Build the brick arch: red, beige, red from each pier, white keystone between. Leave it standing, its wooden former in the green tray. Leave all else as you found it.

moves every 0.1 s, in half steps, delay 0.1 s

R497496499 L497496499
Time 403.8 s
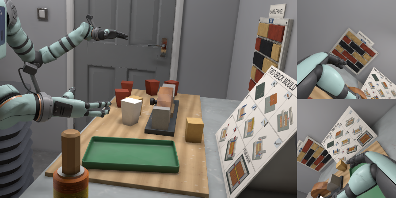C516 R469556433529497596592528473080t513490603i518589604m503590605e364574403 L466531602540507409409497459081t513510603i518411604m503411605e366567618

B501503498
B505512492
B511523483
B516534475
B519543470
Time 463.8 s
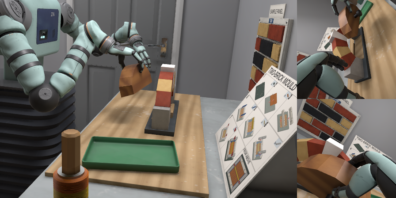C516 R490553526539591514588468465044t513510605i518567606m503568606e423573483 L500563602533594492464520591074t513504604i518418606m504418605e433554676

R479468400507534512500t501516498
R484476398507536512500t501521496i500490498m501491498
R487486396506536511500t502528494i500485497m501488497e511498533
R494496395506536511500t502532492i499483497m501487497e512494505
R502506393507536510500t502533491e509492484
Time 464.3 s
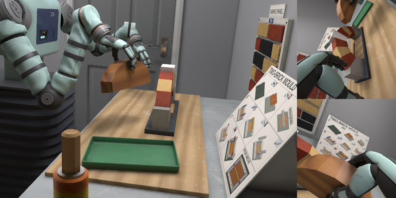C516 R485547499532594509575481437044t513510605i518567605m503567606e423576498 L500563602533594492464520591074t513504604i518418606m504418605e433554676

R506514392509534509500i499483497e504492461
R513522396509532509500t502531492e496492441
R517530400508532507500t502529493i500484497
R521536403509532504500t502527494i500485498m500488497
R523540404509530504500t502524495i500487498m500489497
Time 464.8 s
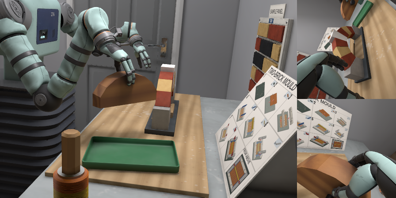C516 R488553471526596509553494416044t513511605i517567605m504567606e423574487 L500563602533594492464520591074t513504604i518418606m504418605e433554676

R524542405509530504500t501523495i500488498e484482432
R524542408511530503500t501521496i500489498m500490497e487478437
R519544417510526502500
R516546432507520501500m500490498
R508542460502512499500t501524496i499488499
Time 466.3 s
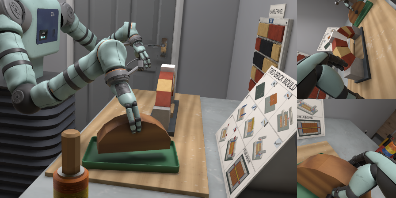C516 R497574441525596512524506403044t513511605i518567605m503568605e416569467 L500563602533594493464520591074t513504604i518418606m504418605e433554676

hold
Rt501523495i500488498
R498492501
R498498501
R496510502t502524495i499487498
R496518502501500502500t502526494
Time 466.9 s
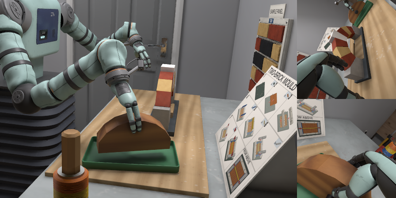C516 R497574441525596512524506403044t513510604i518567605m503567605e416569468 L500563602533594493464520591074t513504604i518418606m504418605e433554676

R498520501
R499518503
R498512501
R498510501t501513499i500493500m500494499
R496506500t500499500i500499500m500499500
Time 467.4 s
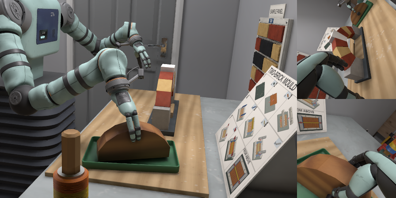C516 R497580441524596512524506403044t513511604i517567605m503567605e414570467 L500563602533594493464520591074t513504604i518418606m504418605e433554676

R496502502i500501500m500501500
Rt500499500i500502500m500502500
Rt500499500i500502500m500502500
Rt500498500i500502500m500503500
Rt500493500i500508500m500508500
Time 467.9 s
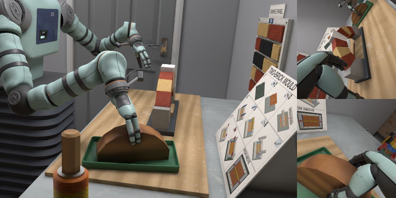C516 R497582441524596512524506403050t513508605i517570605m503570605e413571467 L499563602533594493464520591074t513504604i518418606m504418605e433554676

Ri500507500m501507500
R497496499t500496500i500504500m501504500
R497494499t500497500i500502500m501502500
R494482497t500493500i500507500m500507500
R490468494t500488499i500511499m500512500e507492492
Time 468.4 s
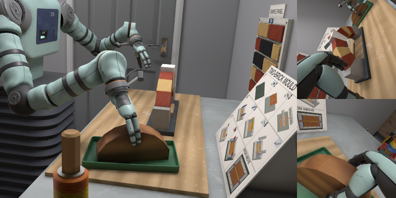C516 R497581441524596512524506403065t513500605i517578606m504578606e414571467 L499563602533594492464520591074t513504604i518418606m504418605e433554676

R485448492i500510499m500511500
R475432491
R465424494
R459424499
R453430505
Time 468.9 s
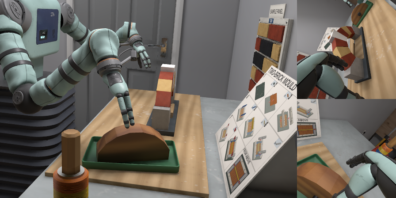C516 R490565439525596512524506403080t513489603i517588605m503590606e417569468 L499563602533594493464520591074t513504604i518418606m504418605e433554676

R451438506e534498534
R462454505
R474470502
R485484501
hold
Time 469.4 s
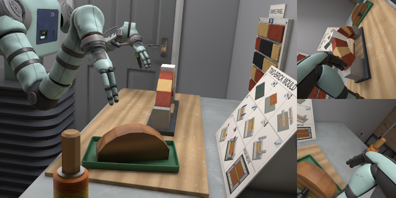C516 R481553440525596512524506403080t513489603i517587605m504590606e425569477 L499563602533594492464520591074t513504604i518418606m504418605e433555676

R498496501
hold
hold
hold
hold
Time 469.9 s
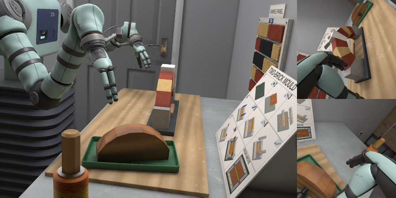C516 R481553440524596512524506403080t513489603i517587605m504590606e426569478 L499563602533594493464520591074t513504604i518418606m504418605e433555676

R497498499
hold
hold
hold
hold
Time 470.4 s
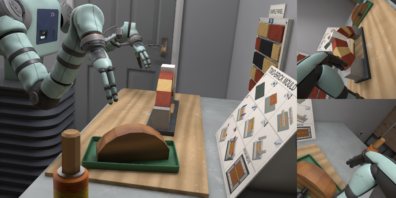C516 R481553440524596512524506403080t513489603i517587605m504590606e426569478 L499563602533594493464520591074t513504604i518418606m504418605e433555676

done
